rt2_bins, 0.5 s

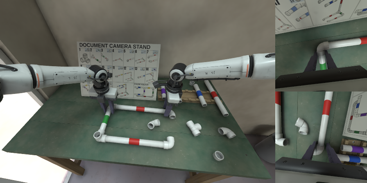R 490 -239 27, 0 2 -100, 96 -28 0, 46. L 551 83 18, 1 0 -100, -28 -96 0, 32. Base. Head -10 44. Camera 151 -14 536, 71 -12 -69, -17 -98 0

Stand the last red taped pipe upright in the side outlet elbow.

0 131 111 165 132 120 108 183 128 128 128 128 128 128 143 128 128 128 128 128
